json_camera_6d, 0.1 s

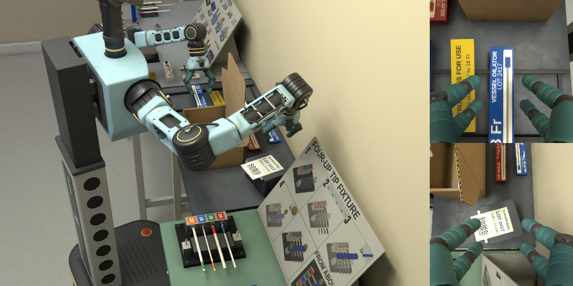R 184 -38 1538, -11 45 89, 98 -12 18, 51, tips 19 -34 131, 19 33 131, -19 33 131, -19 -33 131. L -56 -202 2008, 8 97 24, -98 12 -18, 51, tips 19 34 131, 19 -34 131, -19 -33 131, -19 34 131. Base. Camera 1157, 2 -78 -62
{"right": {"position": [0.184, -0.038, 1.538], "rotation": [-0.189, -0.885, 0.425, 0.976, -0.122, 0.180], "gripper": 0.051, "thumb": [0.019, -0.034, 0.131], "index": [0.019, 0.033, 0.131], "middle": [-0.019, 0.033, 0.131], "ring": [-0.019, -0.033, 0.131]}, "left": {"position": [-0.056, -0.202, 2.008], "rotation": [0.200, 0.224, -0.954, -0.977, 0.120, -0.177], "gripper": 0.051, "thumb": [0.019, 0.034, 0.131], "index": [0.019, -0.034, 0.131], "middle": [-0.019, -0.033, 0.131], "ring": [-0.019, 0.034, 0.131]}, "base": [0.000, 0.000, 0.000]}

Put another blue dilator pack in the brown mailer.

{"right": {"position": [0.184, -0.038, 1.538], "rotation": [-0.189, -0.885, 0.424, 0.976, -0.123, 0.179], "gripper": 0.051, "thumb": [0.019, -0.033, 0.131], "index": [0.019, 0.034, 0.131], "middle": [-0.019, 0.034, 0.131], "ring": [-0.019, -0.034, 0.131]}, "left": {"position": [-0.057, -0.181, 2.025], "rotation": [0.200, 0.233, -0.952, -0.977, 0.120, -0.176], "gripper": 0.051, "thumb": [0.019, 0.033, 0.131], "index": [0.019, -0.034, 0.131], "middle": [-0.019, -0.034, 0.131], "ring": [-0.019, 0.034, 0.131]}, "base": [0.000, 0.000, 0.000]}
